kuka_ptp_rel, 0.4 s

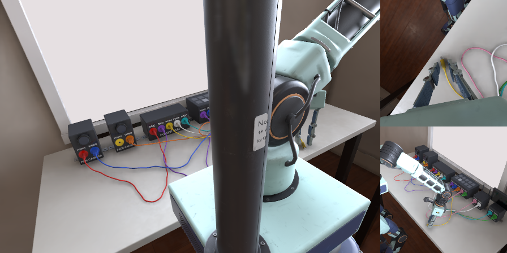R joints 91 58 41 96 -47 61 -169, 220 -412 810, -20 17 -96, 63 78 0, 27. Torso joints 366. Base. Camera -217 245 1303, 79 -36 -50, -46 -88 -10

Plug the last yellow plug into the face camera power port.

PTP_REL {A1 -0.36, A2 1.10, A3 -0.55, A4 -0.57, A5 -0.43, A6 -0.67, A7 0.06}
